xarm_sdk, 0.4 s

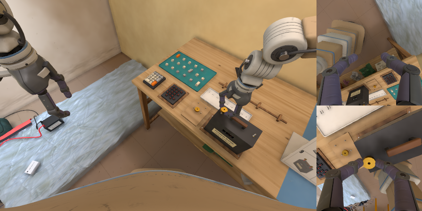R 376 -275 162, 1 0 -100, -95 -31 -1, 20, tips 0 -19 145, 0 18 146. L 299 262 324, 0 0 -100, 97 26 0, 47, tips 0 32 146, 0 -32 147. Base. Head 0 57. Camera 87 0 643, 54 0 -84, 0 -100 0
right.set_servo_cartesian([375.5, -274.9, 162.0, -179.3, -0.1, -71.9])
right.set_gripper_position(133)
right.move_thumb(0.0, -18.8, 145.3)
right.move_index(0.0, 17.6, 145.9)
left.set_servo_cartesian([299.1, 261.7, 323.5, 179.9, 0.2, 105.1])
left.set_gripper_position(315)
left.move_thumb(0.0, 31.8, 146.1)
left.move_index(0.0, -31.5, 146.8)
base.move(0.0, 0.0, 0.0)
head.move(0.1, 57.3)

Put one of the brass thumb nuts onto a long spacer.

right.set_servo_cartesian([375.9, -274.9, 154.4, -179.3, -0.1, -71.9])
right.set_gripper_position(33)
right.move_thumb(0.0, -8.1, 141.1)
right.move_index(0.0, 1.6, 139.4)
left.set_servo_cartesian([299.1, 261.6, 323.5, 180.0, 0.1, 105.1])
left.set_gripper_position(314)
left.move_thumb(0.0, 32.3, 146.1)
left.move_index(0.0, -31.8, 146.8)
base.move(-0.1, 0.3, 0.0)
